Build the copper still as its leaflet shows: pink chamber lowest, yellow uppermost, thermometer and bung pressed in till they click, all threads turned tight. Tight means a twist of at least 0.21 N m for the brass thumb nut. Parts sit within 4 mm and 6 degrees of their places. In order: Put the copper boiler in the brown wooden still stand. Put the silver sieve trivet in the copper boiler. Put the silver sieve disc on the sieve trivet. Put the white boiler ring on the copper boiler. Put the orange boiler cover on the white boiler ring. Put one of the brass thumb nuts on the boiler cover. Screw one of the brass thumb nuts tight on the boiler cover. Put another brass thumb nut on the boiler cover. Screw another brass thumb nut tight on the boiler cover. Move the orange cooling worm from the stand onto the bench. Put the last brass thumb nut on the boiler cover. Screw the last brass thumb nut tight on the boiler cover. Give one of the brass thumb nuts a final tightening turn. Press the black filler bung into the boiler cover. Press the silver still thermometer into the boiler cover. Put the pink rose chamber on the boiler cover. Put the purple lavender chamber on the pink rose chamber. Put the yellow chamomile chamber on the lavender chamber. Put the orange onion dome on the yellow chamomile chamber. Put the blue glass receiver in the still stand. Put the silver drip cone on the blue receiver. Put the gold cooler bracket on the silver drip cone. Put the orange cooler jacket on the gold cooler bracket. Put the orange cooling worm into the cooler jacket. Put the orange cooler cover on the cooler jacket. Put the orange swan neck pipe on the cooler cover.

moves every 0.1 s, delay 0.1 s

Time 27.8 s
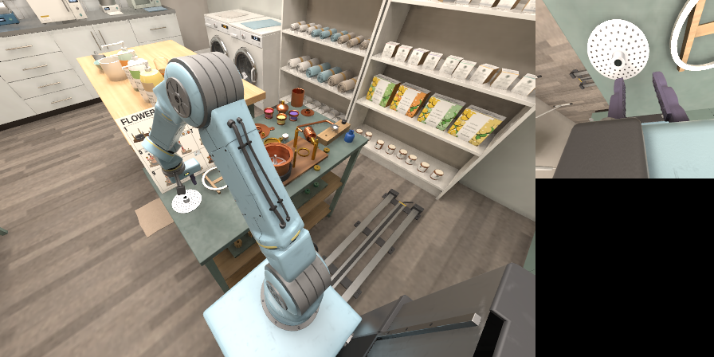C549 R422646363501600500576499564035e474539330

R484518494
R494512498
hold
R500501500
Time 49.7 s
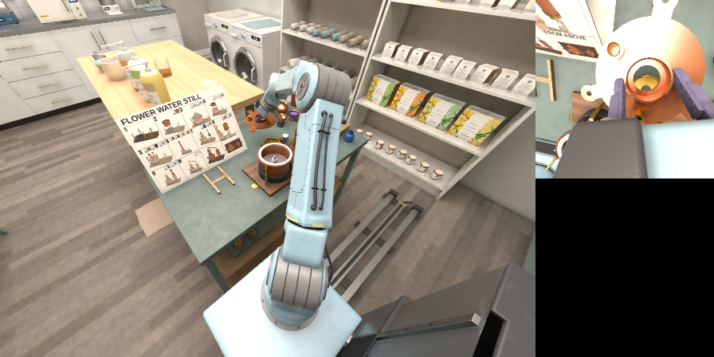C549 R489627443456586525550500587057e529554359

R516487449
R516489448
R516491448
R516493448
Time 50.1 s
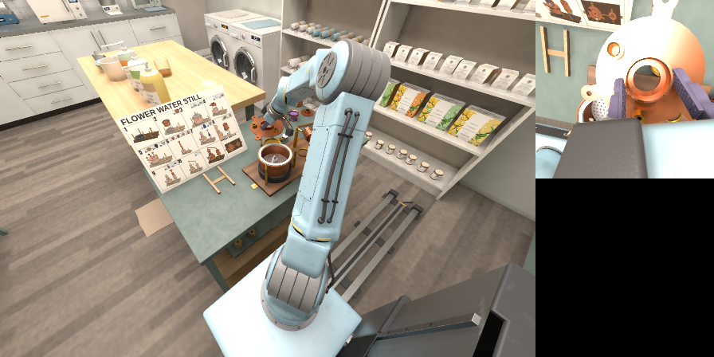C549 R495622421456586525550500587057e535539341

R517494449
R516497451
R514500455
R510505468
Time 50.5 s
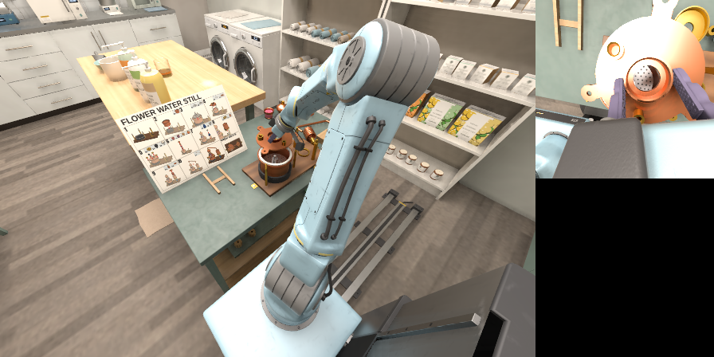C549 R502620399456586525550500587057e538529323

R507508481
R503506493
R501501498
hold
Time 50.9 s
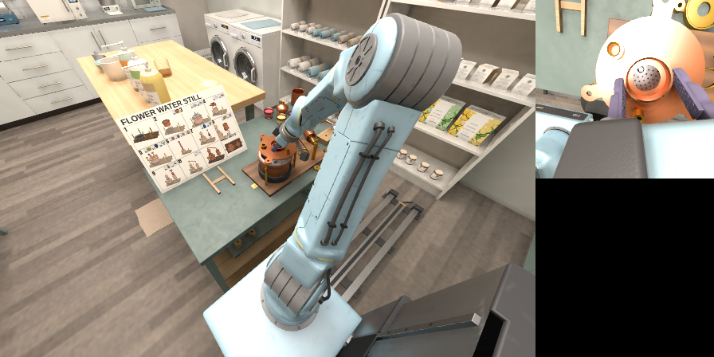C549 R505623392456586525550500587057e539526317

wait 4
R497502501
R495506502501500500500
R496508502
R499507501501500500500
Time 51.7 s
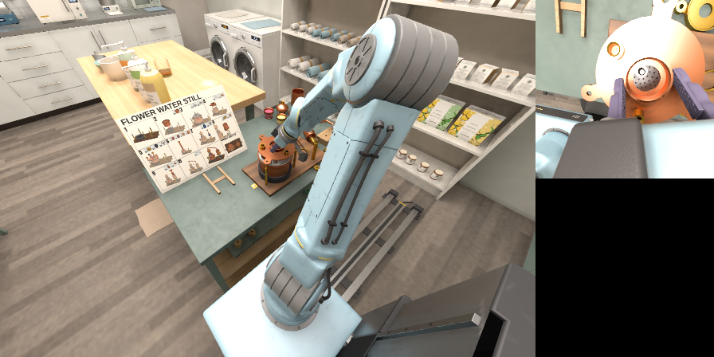C549 R503624392456586525549500587057e539527319

R500506501
R500505500
R500506500
R500506499
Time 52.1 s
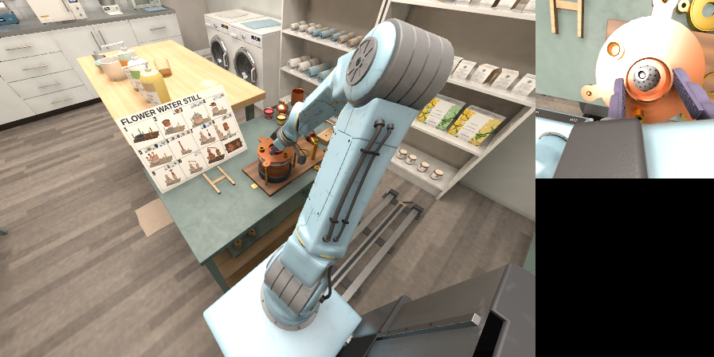C549 R503628393456586525549500587057e541529321

R501506500
R501505500
hold
hold
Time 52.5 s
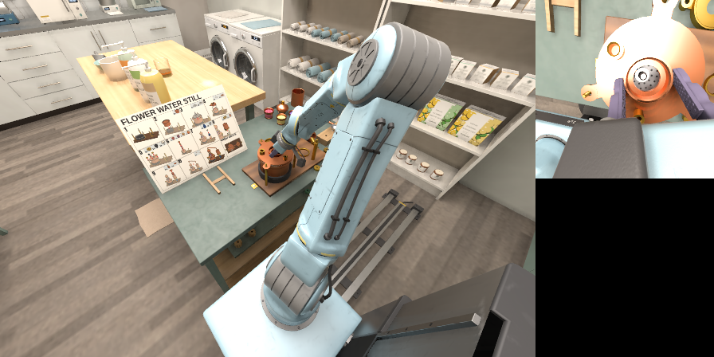C549 R503631393456586525549500587057e542530323

hold
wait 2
R500500500500500500511
hold
hold
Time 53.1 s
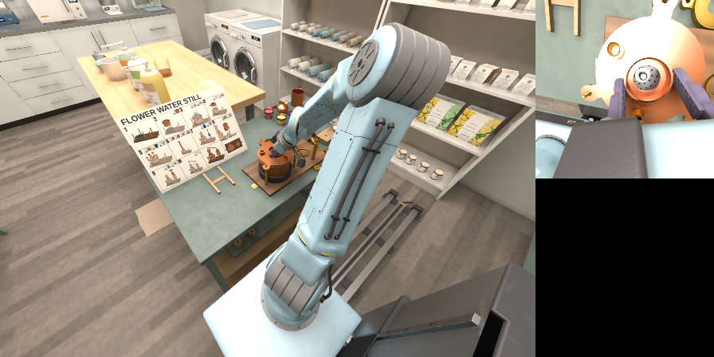C549 R503631393456586525549500587060e542530324

hold
R500497499
R499490498
R502485500500499499470
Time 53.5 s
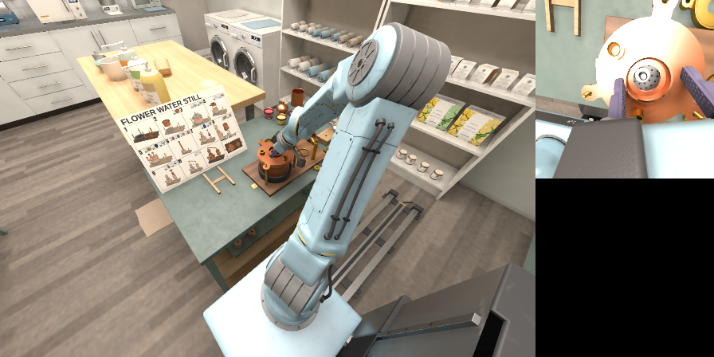C549 R503631392456586525549500587069e542530323

R507483504501497497500
R518486510501494495500
R531489517501491492500
R541494523501489491500
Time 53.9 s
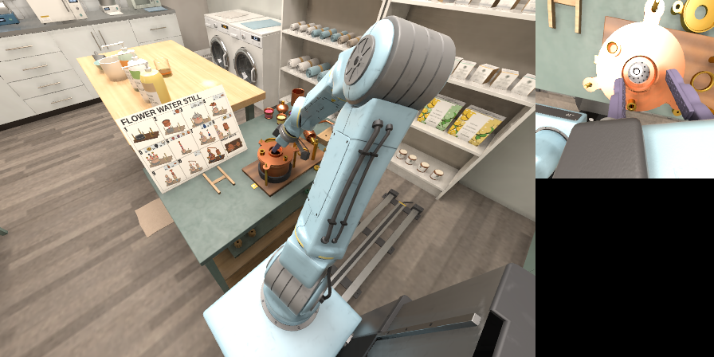C549 R507624394459588524545497589044e540527320

R544498525501488490500
R546501526500488490500
R544502525500488490500
R545504525500488491500
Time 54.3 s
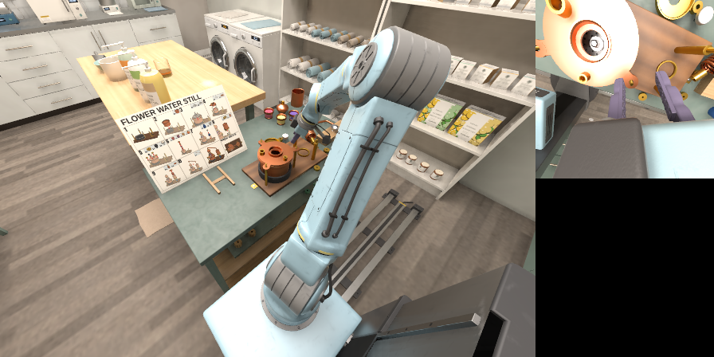C549 R526622405468593518528491596039e545532326

R544505525499488491500
R544508525499487491500e519523523
R543511525499487491500
R543515524499488491500
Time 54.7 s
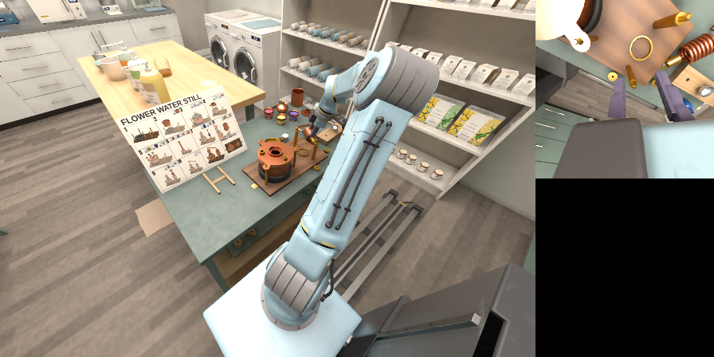C549 R545625416478597512507489599039e552541336

R539521522499488492500
R537529520498487492500
R531535517498487492500
R523539513497487492500
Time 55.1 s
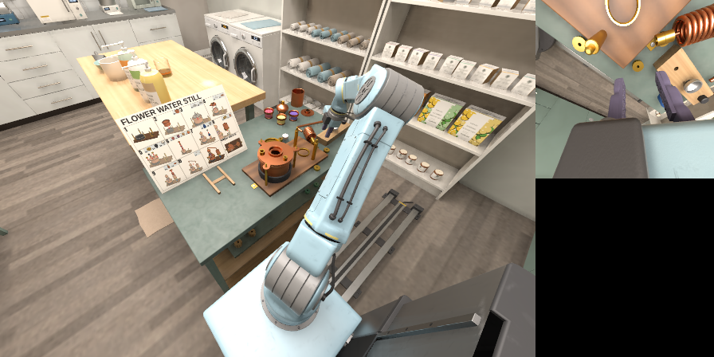C549 R563634426488599506487492599039e559553347

R516541509497488493500
R509536505498490494500
R504525502499493496500
R500514500500496498500
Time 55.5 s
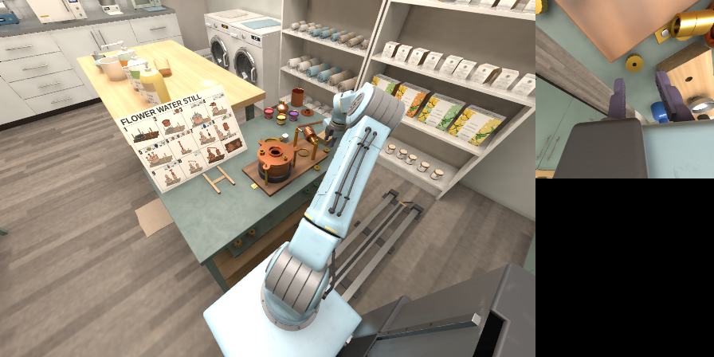C549 R571651430498600500468499595039e561565356

R500506500500499499500
hold
hold
R500500500
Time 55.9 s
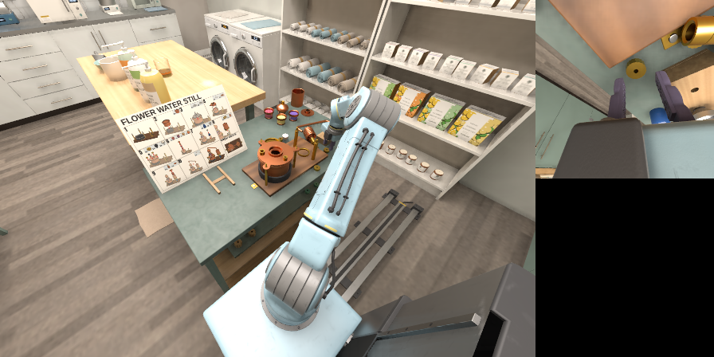C549 R571655430500600500466500594039e561567358

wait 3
R499508499
R498515499
R498517501
R498513502
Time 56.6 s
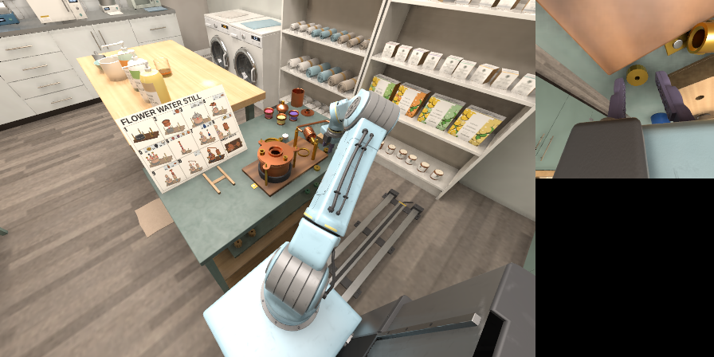C549 R571659430500600500466500594039e561568358

R499507501
hold
hold
R500500500500500500461
hold
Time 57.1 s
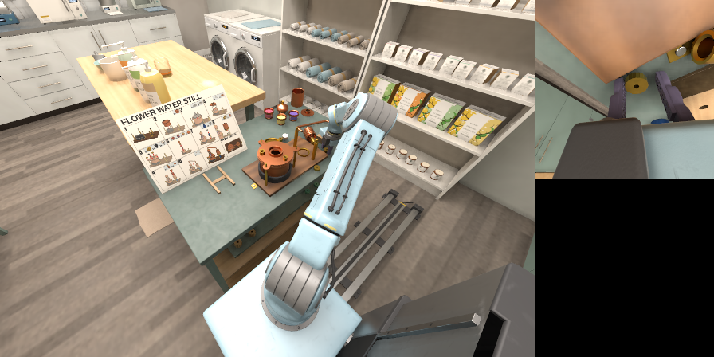C549 R571662430500600500466500594039e561570359

hold
hold
hold
hold
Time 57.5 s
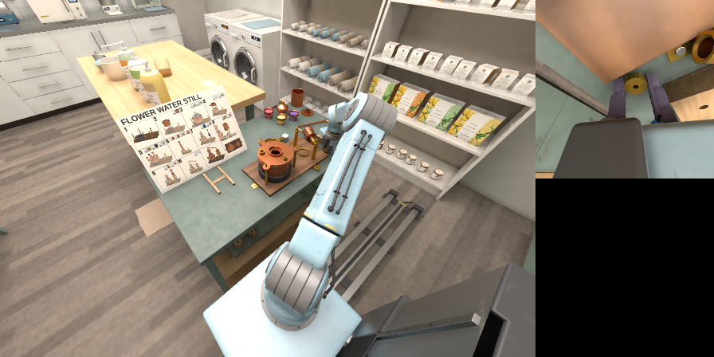C549 R571662430500600500466500594027e561570359

hold
hold
R500492500500498500500
R500482500500495500500
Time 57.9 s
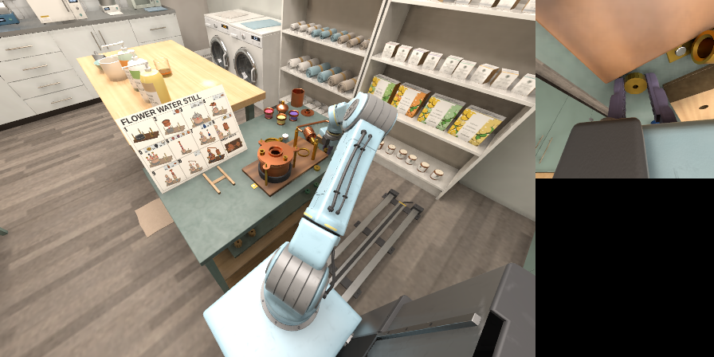C549 R570661430500600500465500594027e561570359

R498469499500490500500
R495460497499485500500
R489454493499483500500
R484454490500482500500
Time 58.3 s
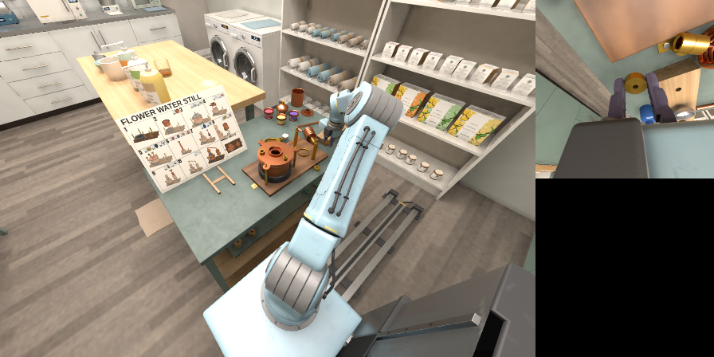C549 R569647429500600500449500586027e560564356

R478457486500481500500
R472463482500481500500
R466471478499481500500e490473477
R462478475499481500500
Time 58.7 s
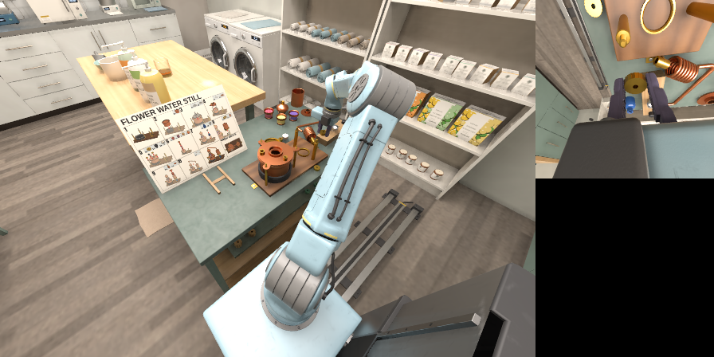C549 R558629422501600500427500568027e555551347

R459484474499481500500
R458489474500481500500
R461494475500483501500
R465499477499485501500
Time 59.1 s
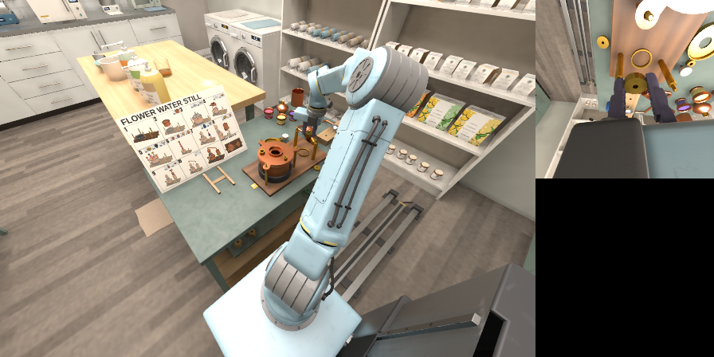C549 R540623411501600500410501544027e549540337

R476505485499488500500
R487509492500492500500
R495507497
hold
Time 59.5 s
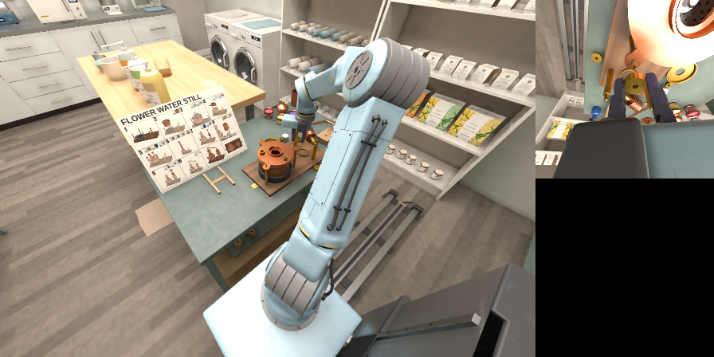C549 R531625405501600500404501529027e546537334

hold
R500500500
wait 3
R499503497
R499507494
R499508495500499501500
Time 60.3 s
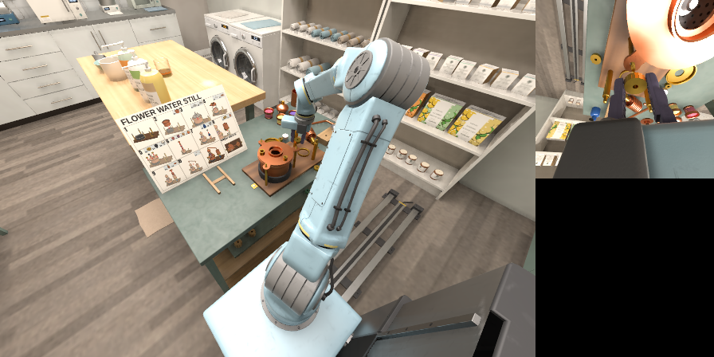C549 R531626405500600500404500530027e546537334

R500508498
R500509500
R500508500
R500504500
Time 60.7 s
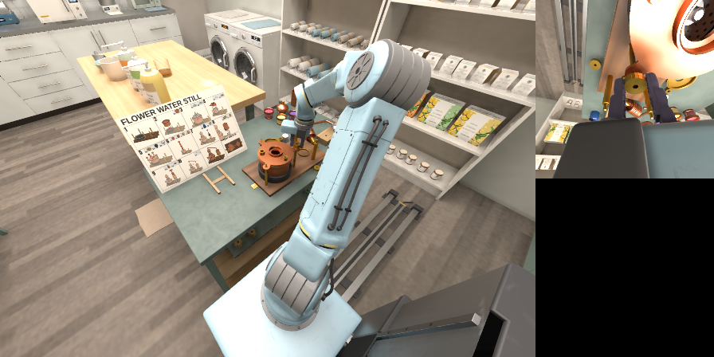C549 R531630403499600500404500529027e547537334

hold
hold
R500501499500515499500
R499501497500530499500
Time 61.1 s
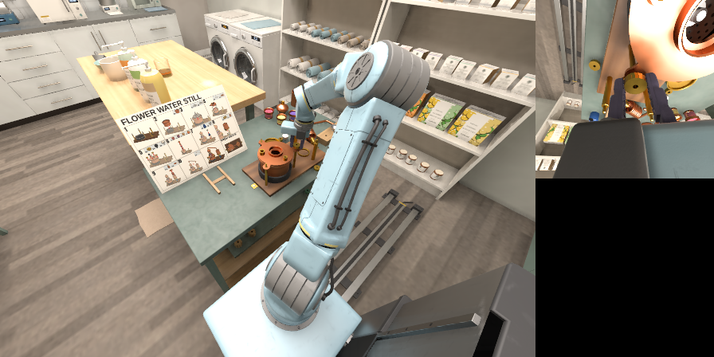C549 R531630403499600500405499531027e547538335

R498502496500541500500
R497501496500549500500
R496501496499553500500
R495501497499553500500
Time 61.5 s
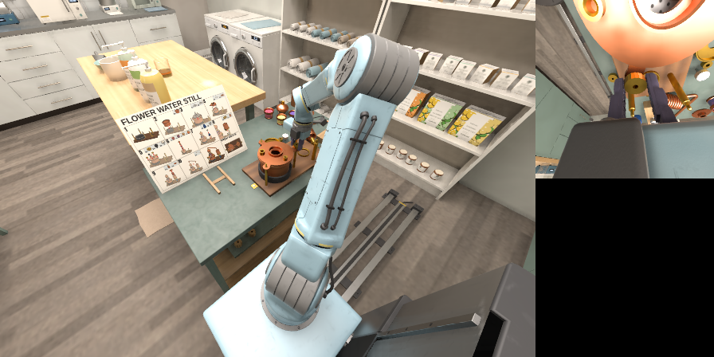C549 R529630402499600500445500584027e541535334

R495501498500553500500e485497500
R494501500500553499500e486498501
R494501501499553500500e485498503
R495501502499553500500
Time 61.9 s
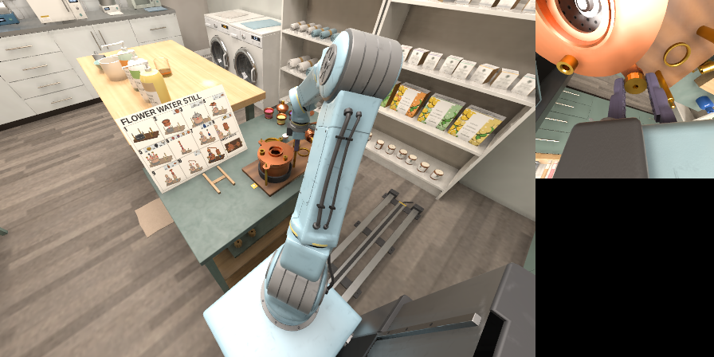C549 R527630401500600500523500597027e534533334

R495501503499553500500
R496501504500553500500
R496501505500553500500
R497501506499555500500
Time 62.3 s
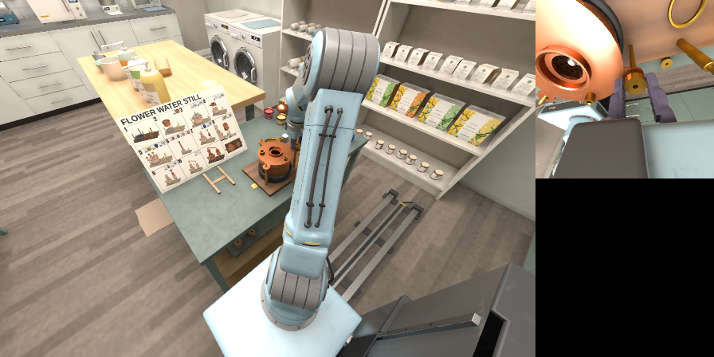C549 R525630403500600500586500551027e527533335

R499501506499555501500
R500501506500556501500
R501501506500556500500
R502501506500556500500
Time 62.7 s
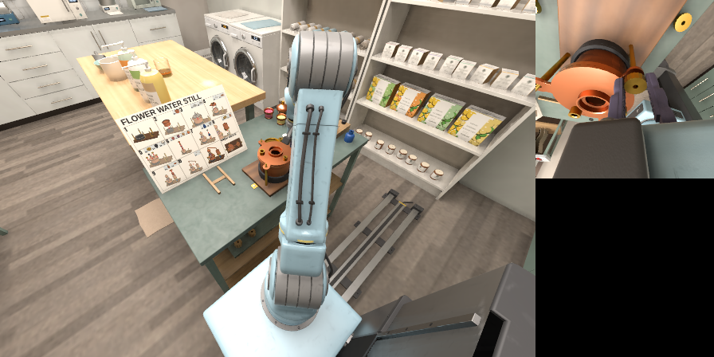C549 R524630405500600500595500469027e520533337

R503501505500555501500
R504501504500555501500e491503505
R505501503500556501500
R506501502500555501500
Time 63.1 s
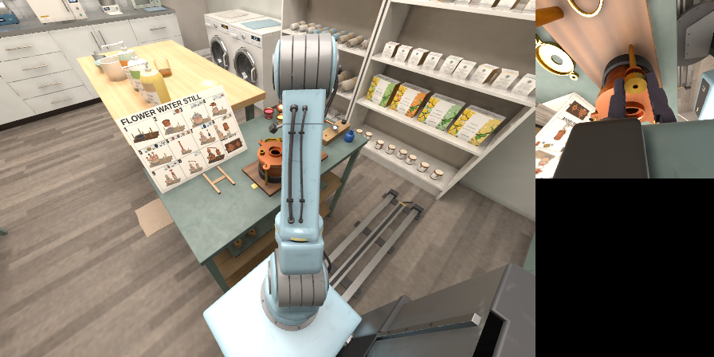C549 R526631407500600500539500408027e514535340

R506501501500556501500
R506501500500556500500
R506501498500555500500
R505501497500555500500
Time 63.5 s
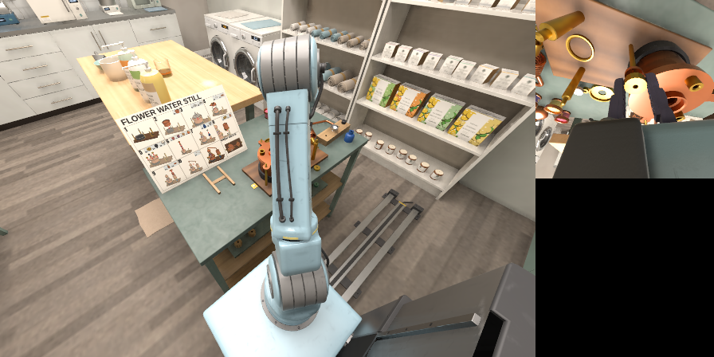C549 R529631407500600500457500410027e508536341

R504501496500556500500
R503501495500555500500
R502501495500555500500e484504501
R501501494500556500500
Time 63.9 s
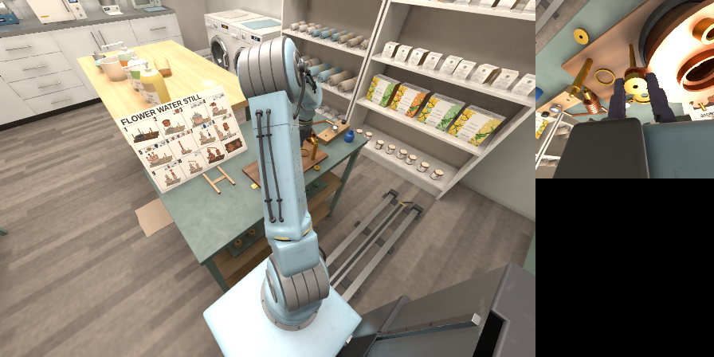C549 R531631405500600500404500473027e501538342

R499501494500556501500
R498501494500555501500
R498501495500548500500
R498501497500537500500e473514507
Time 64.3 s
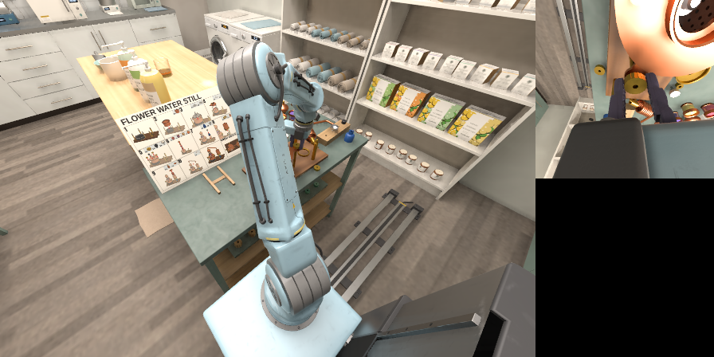C549 R530630402500600500415500553027e492540343

R498501499500522500500e476514507
R499501500500509500500
hold
hold
